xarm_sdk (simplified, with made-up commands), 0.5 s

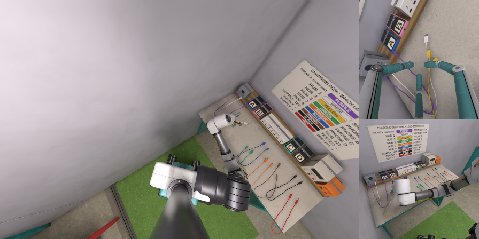R 534 -304 103, 48 -47 -74, -53 52 -67, 28, tips 0 -21 200, 18 10 199, -18 10 199. Base. Camera 30 7 1142, 35 9 -93, 24 -97 0
arm.set_servo_cartesian([534.0, -304.2, 103.4, -137.8, 0.1, -134.3])
arm.set_gripper_position(137)
arm.move_thumb(0.0, -20.6, 199.7)
arm.move_index(17.6, 10.1, 199.4)
arm.move_middle(-17.9, 10.1, 199.5)
base.move(0.0, 0.0, 0.0)

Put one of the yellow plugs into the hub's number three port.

arm.set_servo_cartesian([476.0, -282.2, 91.3, -149.1, -0.2, -134.4])
arm.move_thumb(0.0, -19.9, 199.7)
arm.move_index(17.1, 10.2, 199.3)
arm.move_middle(-18.0, 10.1, 199.4)
base.move(0.2, 0.0, 0.0)
